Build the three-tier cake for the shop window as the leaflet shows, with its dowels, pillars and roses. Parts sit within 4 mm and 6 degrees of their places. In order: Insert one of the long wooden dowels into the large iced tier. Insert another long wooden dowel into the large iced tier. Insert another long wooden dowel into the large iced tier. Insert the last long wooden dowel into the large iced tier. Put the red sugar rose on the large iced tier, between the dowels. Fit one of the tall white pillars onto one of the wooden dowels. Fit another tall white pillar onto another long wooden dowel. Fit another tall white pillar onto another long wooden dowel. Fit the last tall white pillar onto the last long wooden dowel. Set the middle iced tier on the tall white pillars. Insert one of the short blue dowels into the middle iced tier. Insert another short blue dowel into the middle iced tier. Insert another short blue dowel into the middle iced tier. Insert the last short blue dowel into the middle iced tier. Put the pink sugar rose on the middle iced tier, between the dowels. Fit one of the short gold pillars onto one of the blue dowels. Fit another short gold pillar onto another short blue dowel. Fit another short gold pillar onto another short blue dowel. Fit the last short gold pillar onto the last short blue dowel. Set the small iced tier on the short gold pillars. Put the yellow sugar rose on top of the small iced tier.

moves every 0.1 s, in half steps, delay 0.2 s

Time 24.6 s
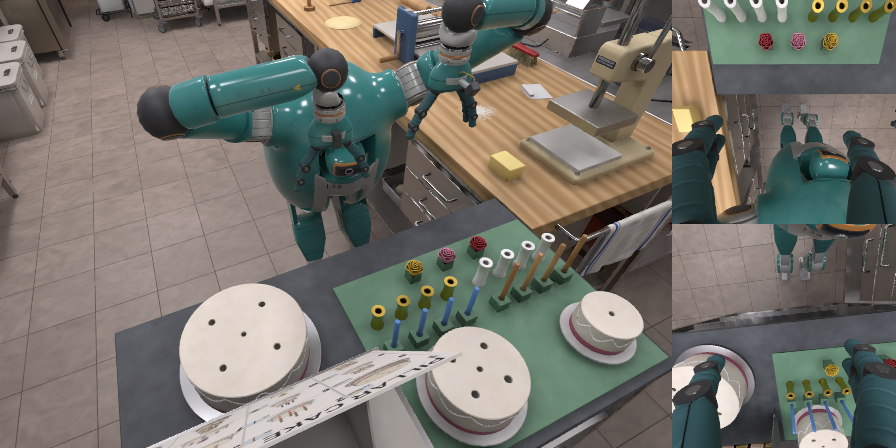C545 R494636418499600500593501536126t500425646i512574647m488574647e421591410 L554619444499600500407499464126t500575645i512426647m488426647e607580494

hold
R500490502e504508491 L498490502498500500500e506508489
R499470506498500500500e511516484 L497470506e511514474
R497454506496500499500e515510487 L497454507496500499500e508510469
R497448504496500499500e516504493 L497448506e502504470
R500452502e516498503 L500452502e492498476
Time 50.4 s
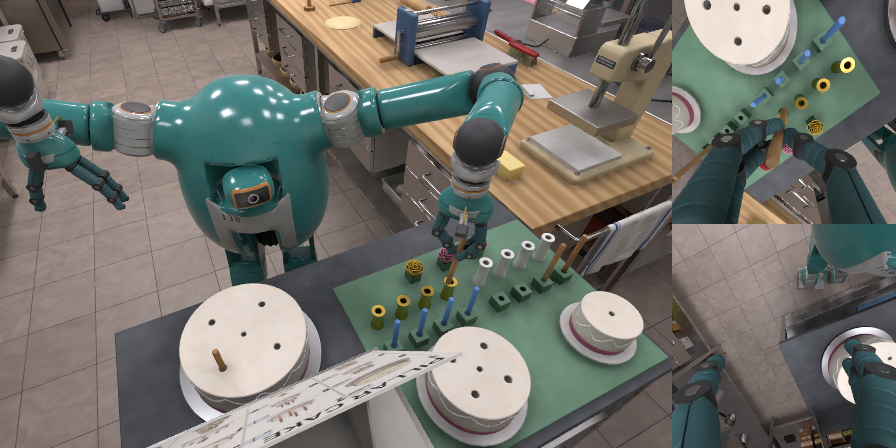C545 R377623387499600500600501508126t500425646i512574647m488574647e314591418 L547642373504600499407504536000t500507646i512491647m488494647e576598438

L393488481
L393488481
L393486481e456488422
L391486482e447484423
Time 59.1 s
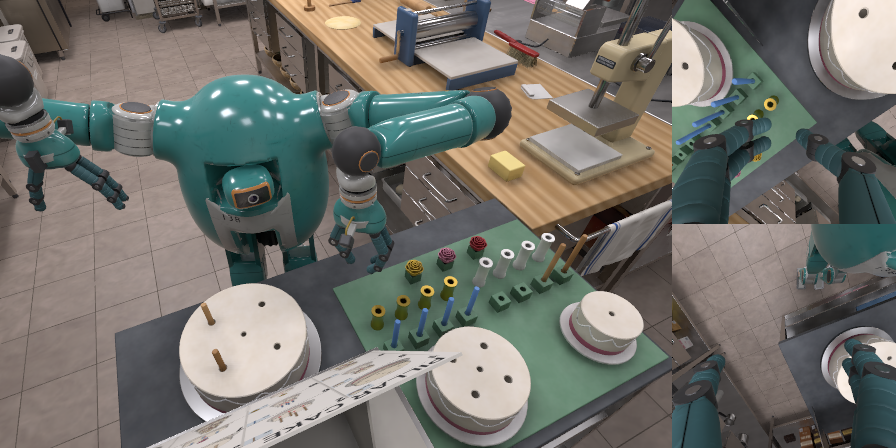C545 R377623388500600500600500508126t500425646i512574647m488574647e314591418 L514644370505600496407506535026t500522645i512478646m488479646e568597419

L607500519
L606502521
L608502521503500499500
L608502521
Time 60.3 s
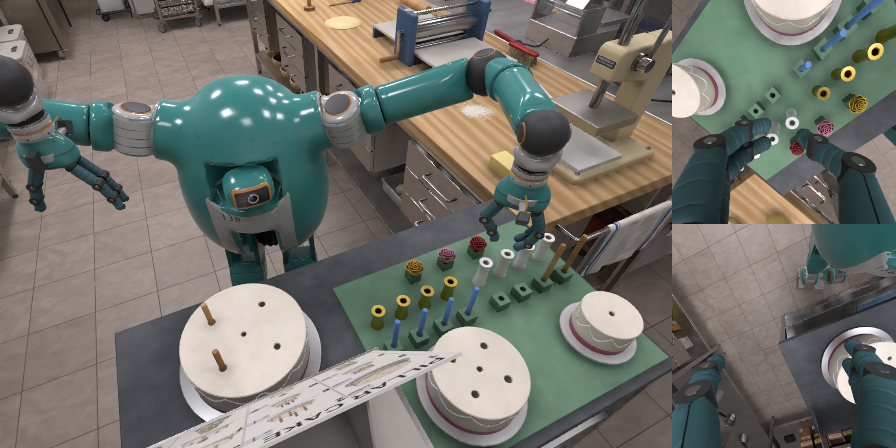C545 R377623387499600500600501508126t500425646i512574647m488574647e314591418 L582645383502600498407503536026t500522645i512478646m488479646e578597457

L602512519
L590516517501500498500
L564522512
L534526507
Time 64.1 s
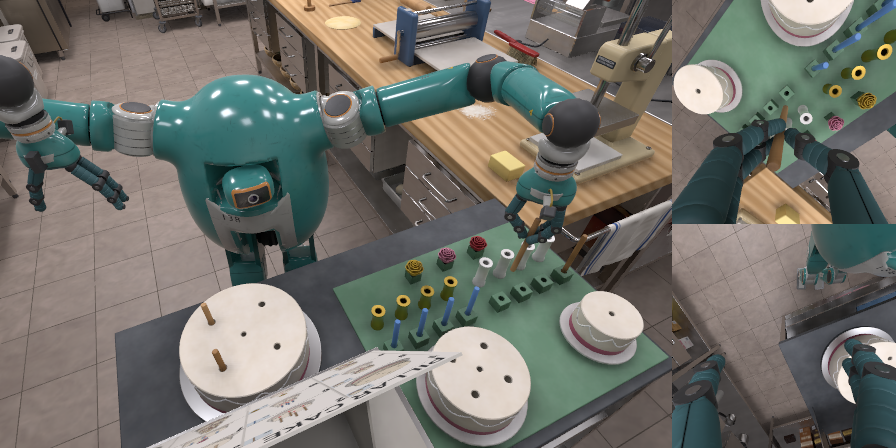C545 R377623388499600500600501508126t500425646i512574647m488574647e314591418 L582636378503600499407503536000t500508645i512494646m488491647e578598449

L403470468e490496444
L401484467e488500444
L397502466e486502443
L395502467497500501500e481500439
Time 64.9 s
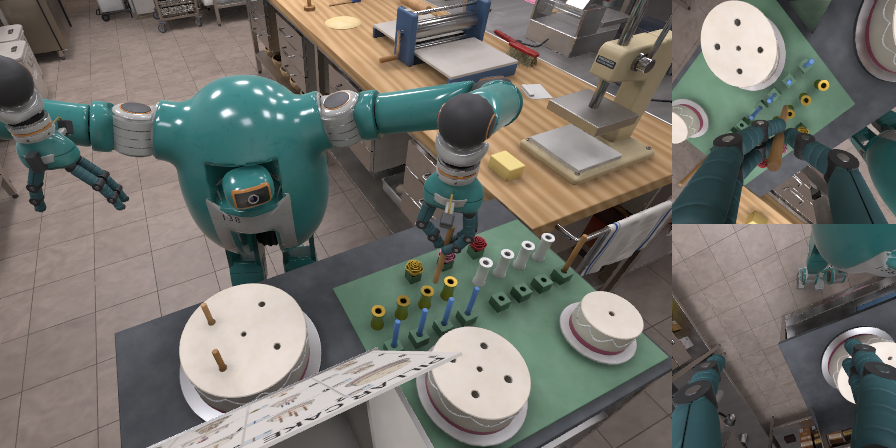C545 R377623388499600500600501508126t500425646i512574647m488574647e314591418 L537629364503600499407503536000t500508645i512494646m488491647e570598423

L395508467e452488431
L395506467e445480437
L397510468e440482440
L397508468e436492438
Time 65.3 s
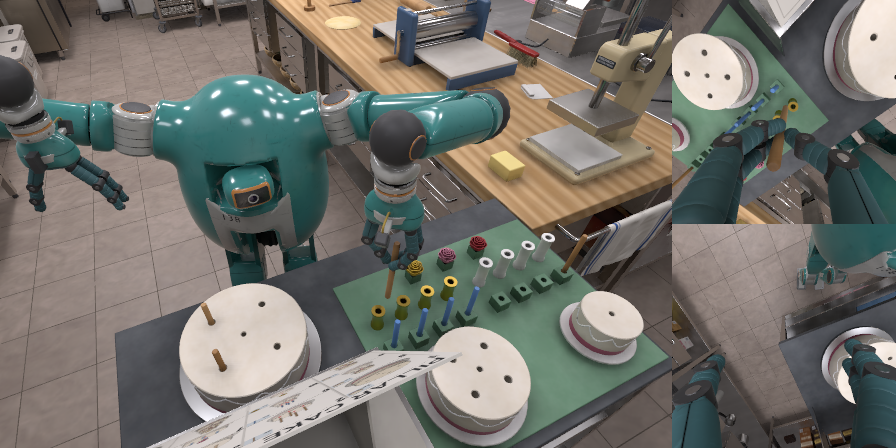C545 R377623387499600500600501508126t500425646i512574647m488574647e314591418 L514631357503600499407503537000t500508645i512494646m488491647e559595407

L397514468e432498439
L397514466
L397510466497500501500
L402518470
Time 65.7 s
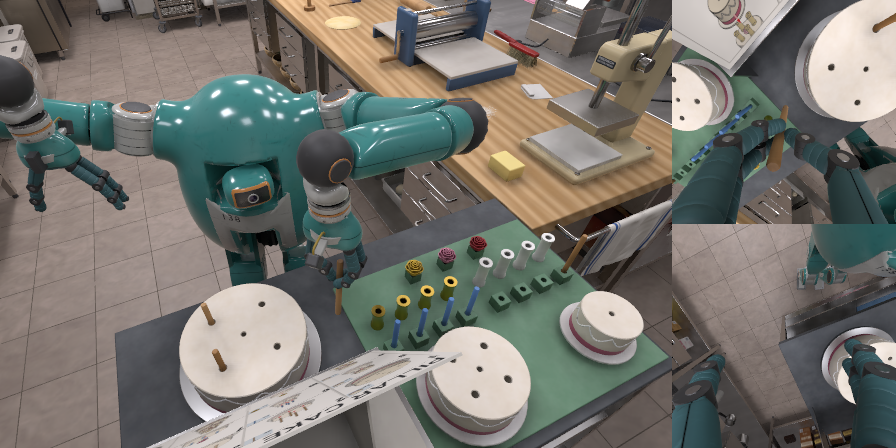C545 R377623387499600500600501508126t500425646i512574647m488574647e314591418 L491633350503600500407503536000t500508645i512494646m488491647e543593394

L410520473
L435524480
L461526489
L485518494
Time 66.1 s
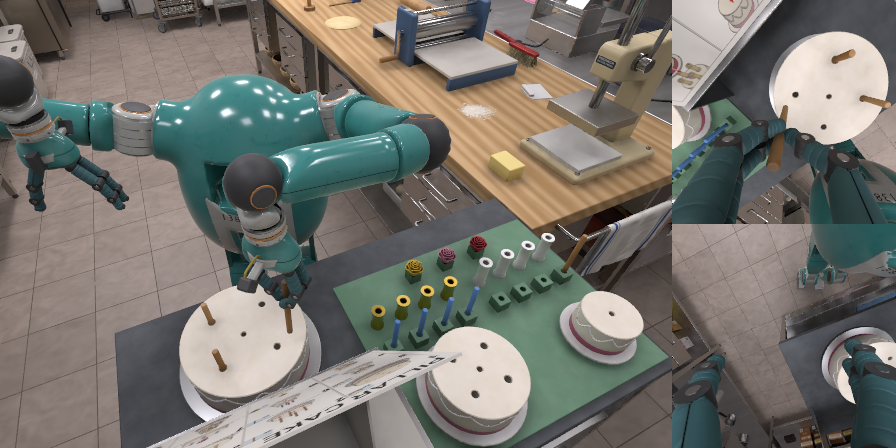C545 R377623387499600500600501508126t500425646i512574647m488574647e314591418 L470637343503600499407503536000t500508645i512494646m488491647e528595385

L496506499
hold
L500500500
L501500498
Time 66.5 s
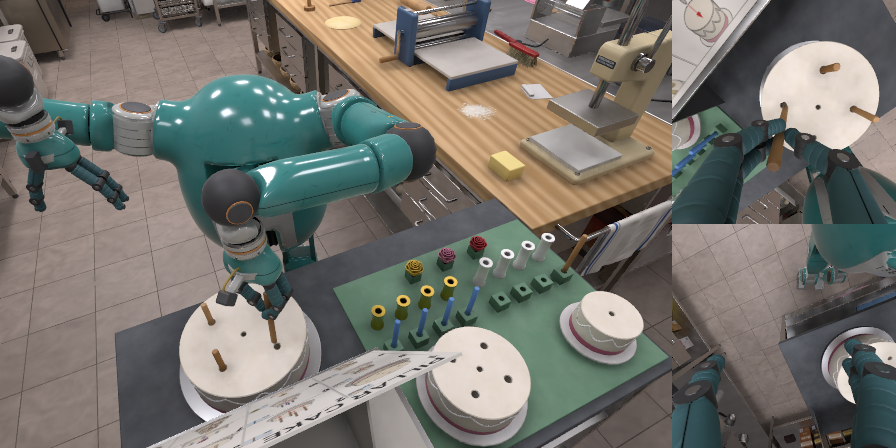C545 R377623388499600500600501508126t500425646i512574647m488574647e314591418 L467640342503600499407503536000t500508645i512494646m488491647e526596384

L499502491504500495500
L497506486508500490500
L496510490
L498514495
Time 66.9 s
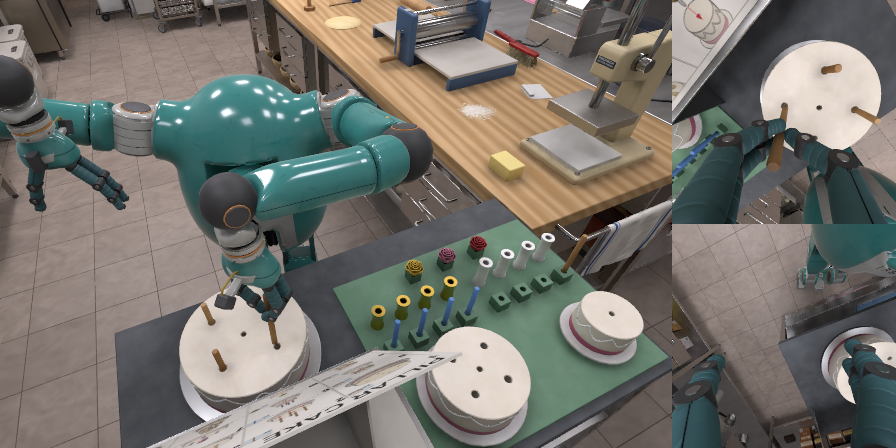C545 R377623388499600500600501508126t500425646i512574647m488574647e314591418 L467641340506600502407505536000t500508645i512494646m488491647e522596383

L502516501
L501520503
L500528500
L500538500
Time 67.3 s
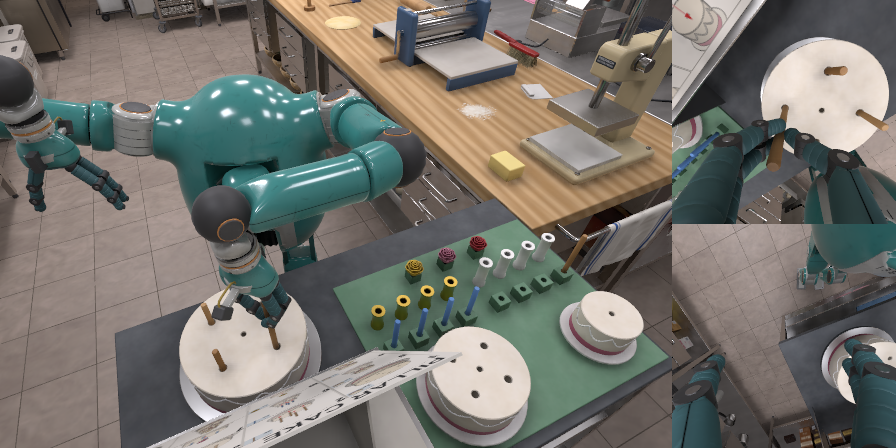C545 R377623388499600500600501508126t500425646i512574647m488574647e314591418 L467644340507600502407506536000t500508645i512494646m488491647e522598382

L500544500
L500544500
L500542500
L500542500
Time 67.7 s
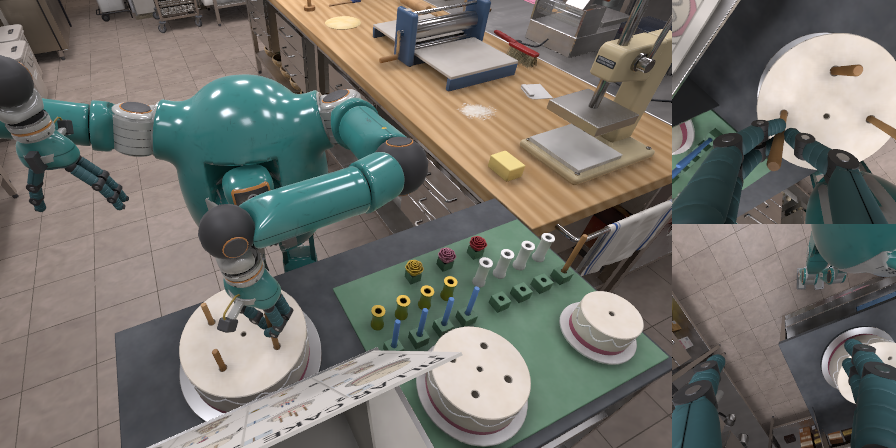C545 R377623387499600500600501508126t500425646i512574647m488574647e314591418 L467653340507600502407506536000t500508645i512494646m488491647e523602381

L499542502
L500540500
L500530500
L498518499e498502499
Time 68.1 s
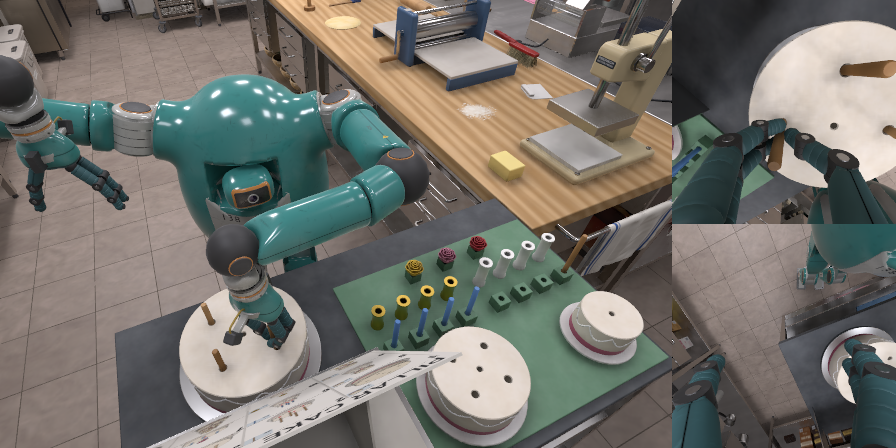C545 R377623388499600500600501508126t500425646i512574647m488574647e314591418 L467663340507600502407506536000t500508645i512494646m488491647e524607380

L498508499
L500502500
hold
hold
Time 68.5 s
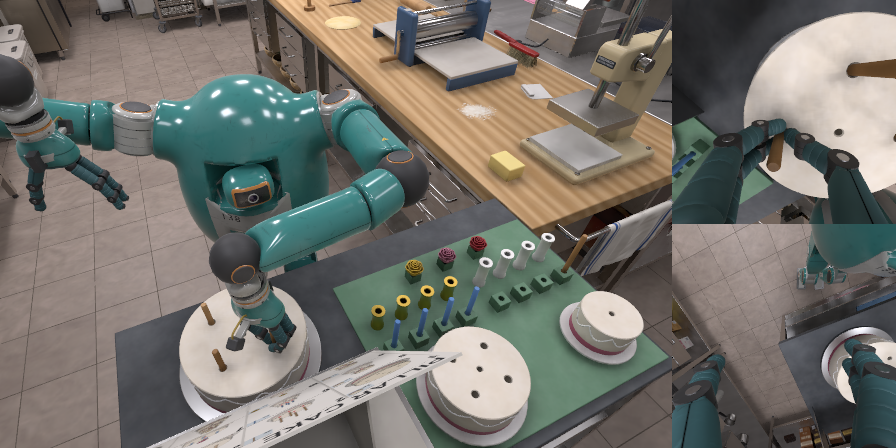C545 R377623388499600500600501508126t500425646i512574647m488574647e314591418 L466665340507600502407506536000t500508645i512494646m488491647e524607380

Li500501500
Lt500502500i500497501m500499500
Lt500509501i500490501m500492500
Lt500513501i500485501m500489500
Lt500512500i500486500m500489500
Lt500507500
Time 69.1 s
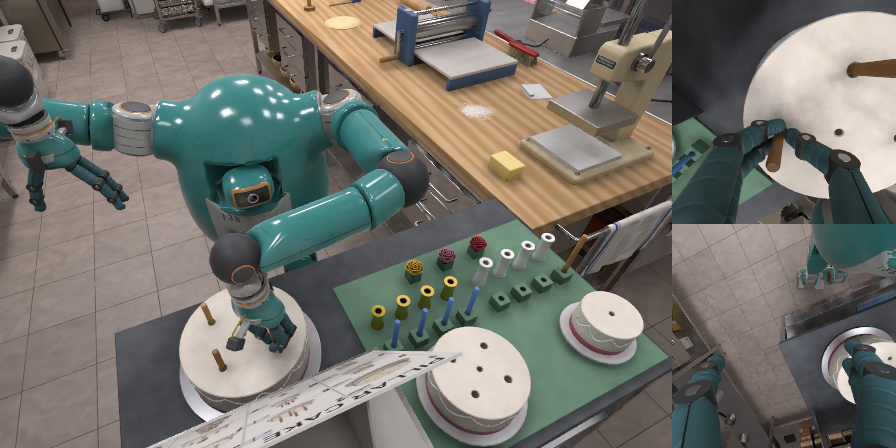C545 R377623388499600500600501508126t500425646i512574647m488574647e314591418 L467665340507600502407506536008t500513646i512489646m488487647e524607380

Li500497500m500497500
hold
hold
hold
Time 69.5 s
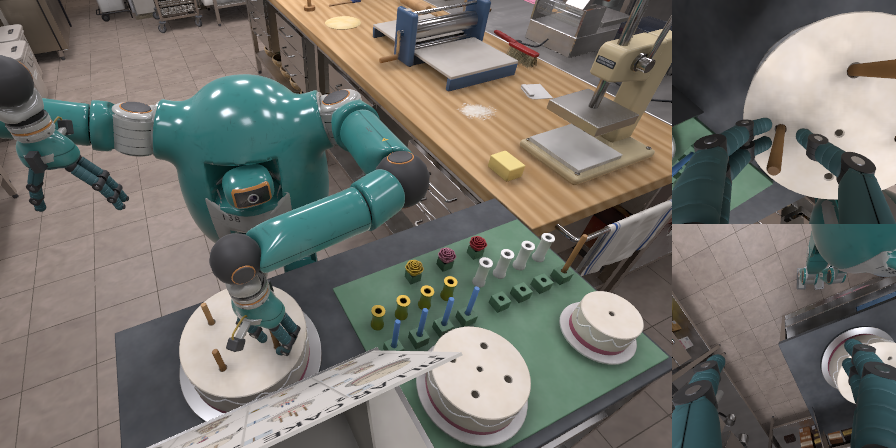C545 R377623388499600500600501508126t500425646i512574647m488574647e314591418 L467665340507600502407506536026t500522646i512479646m488479647e524607380

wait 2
L500496500
L500488500
L500478500
L500462500
L501448498
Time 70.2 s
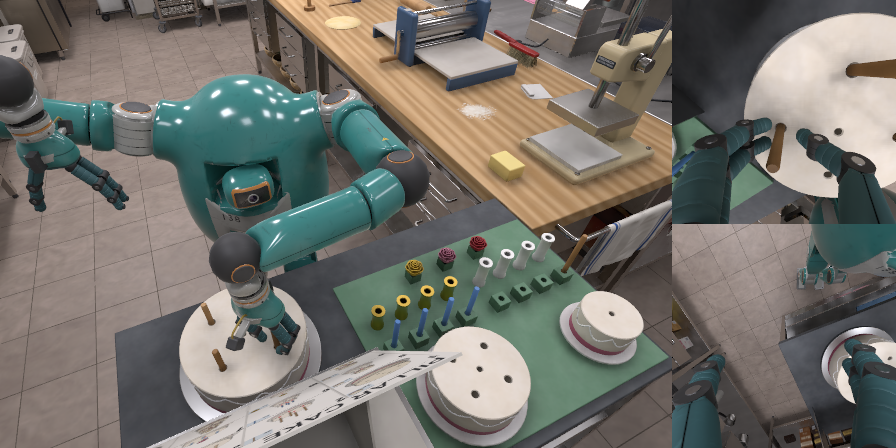C545 R377623388499600500600501508126t500425646i512574647m488574647e314591418 L466664340507600502407506536026t500522646i512479647m488479647e524607380

L506438500
L517438505
L544454513501498498500
L568472523500496500500
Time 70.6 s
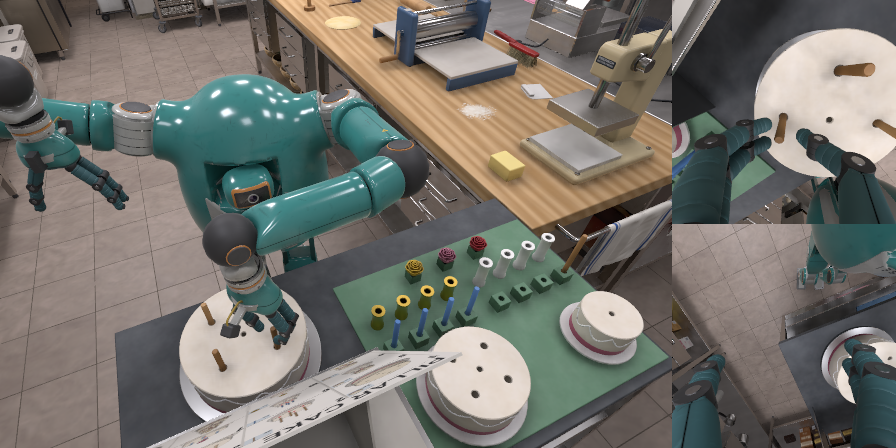C545 R377623388499600500600501508126t500425646i512574647m488574647e314591418 L467651340507600502407506536026t500522646i512479647m488479647e525600382

L590484529500494500500
L601490534502494501500
L601494534502494501500
L601494534500494500500
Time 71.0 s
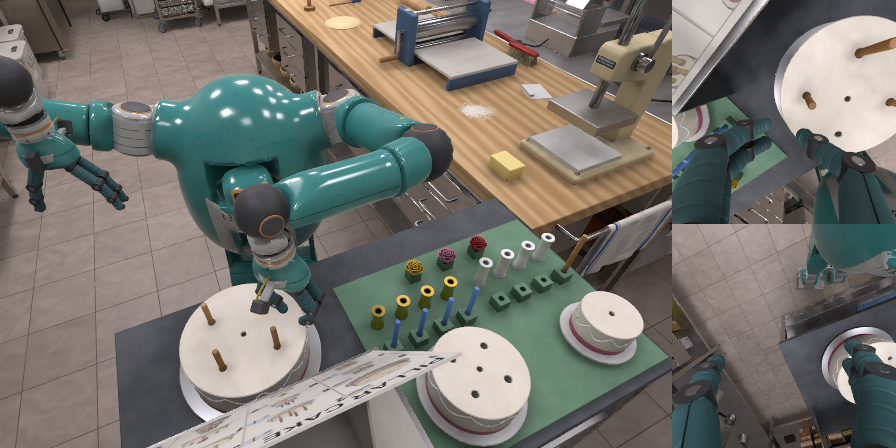C545 R377623387499600500600500508126t500425646i512574647m488574647e314591418 L481646344507600502406506534026t500522646i512479647m488479647e536598388

L603494534500494500500e575494566
L604496535500494500500
L603496534500494500500
L603498534500492500500
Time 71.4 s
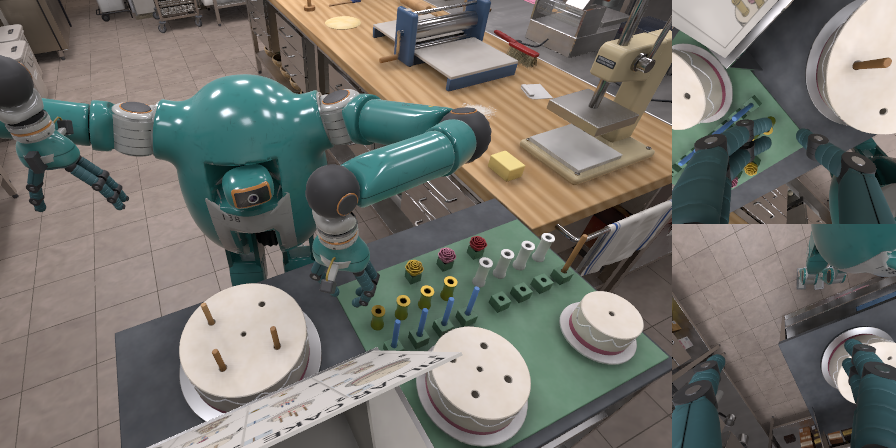C545 R377623387500600500600500508126t500425646i512574647m488574647e314591418 L504644352506600502405505530026t500522646i512479647m488479647e554598401

L603498534500492500500
L603498534500492500500
L603498534500494500500
L604498535500492500500
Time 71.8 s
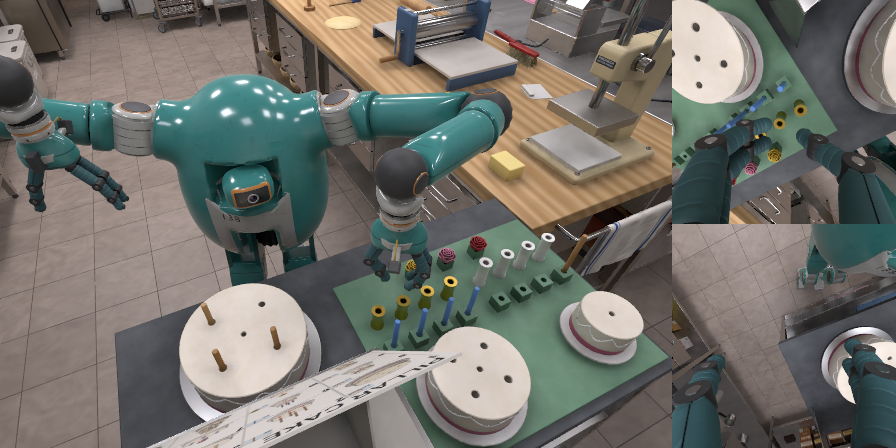C545 R377623387500600500600500508126t500425646i512574647m488574647e314591418 L529644361505600501403505523026t500522646i512479647m488479647e570598422

L605498533500492500500
L603500532500492500500
L603502534500492500500
L603502534500494500500
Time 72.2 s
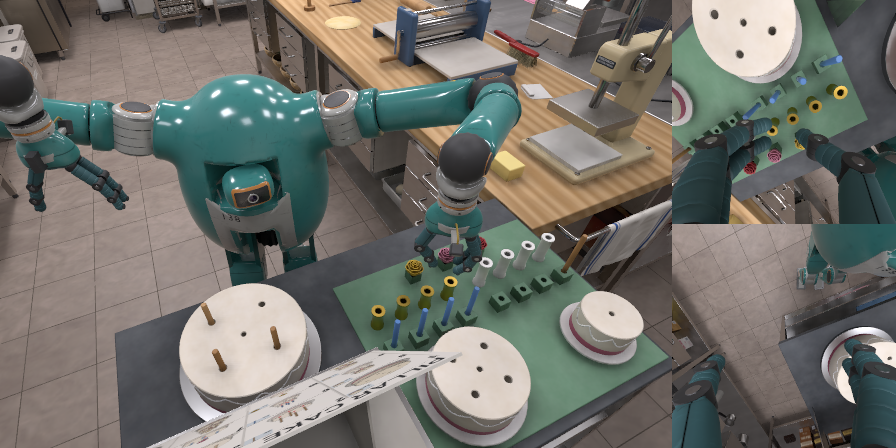C545 R377623388500600500600500508126t500425646i512574647m488574647e314591418 L552643368505600501402504518026t500522646i512479647m488479647e576599438

L604500535500494500500
L603502534500492500500
L603502534501492498500
L603504534501494498500
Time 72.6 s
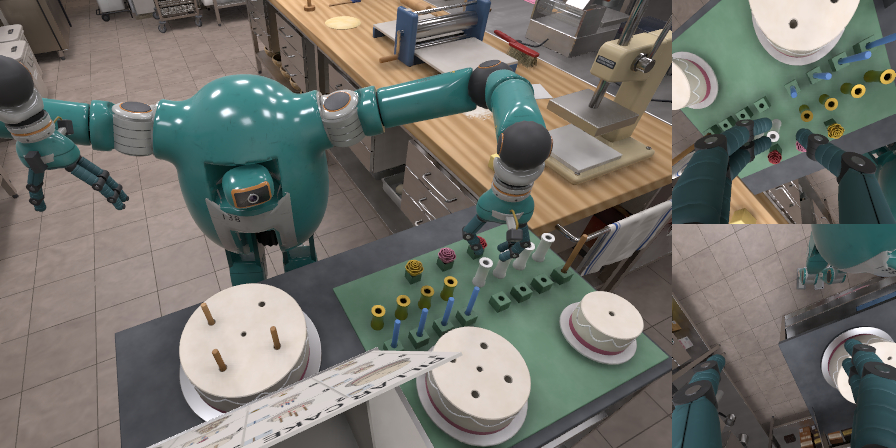C545 R377623388499600500600500508126t500425646i512574647m488574647e314591418 L575644376503600501401503513026t500522646i512479647m488479647e578598450

L604504535498494499500
L603504534498494499500
L603506534500494500500
L603508534500494500500
